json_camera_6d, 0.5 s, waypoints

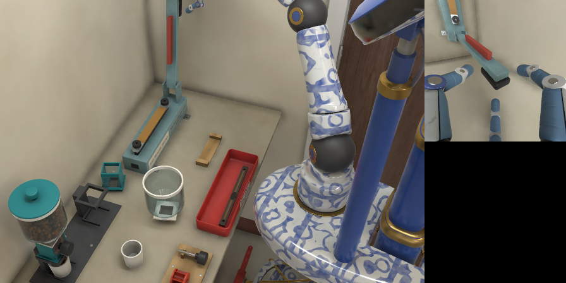R -93 -439 1579, -51 40 76, -48 -87 13, 83, tips 0 -50 147, 43 25 147, -42 25 147. Base. Camera 2022, -1 -71 -71
{"arm": {"position": [-0.093, -0.439, 1.579], "rotation": [-0.711, 0.295, -0.638, -0.478, -0.868, 0.132], "gripper": 0.083, "thumb": [0.000, -0.050, 0.147], "index": [0.043, 0.025, 0.147], "middle": [-0.042, 0.025, 0.147]}, "base": [0.000, 0.000, 0.000]}

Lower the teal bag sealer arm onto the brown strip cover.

{"arm": {"position": [-0.114, -0.423, 1.606], "rotation": [-0.712, 0.295, -0.637, -0.478, -0.869, 0.132], "gripper": 0.083, "thumb": [0.000, -0.050, 0.147], "index": [0.042, 0.025, 0.147], "middle": [-0.043, 0.025, 0.147]}, "base": [0.000, 0.000, 0.000]}
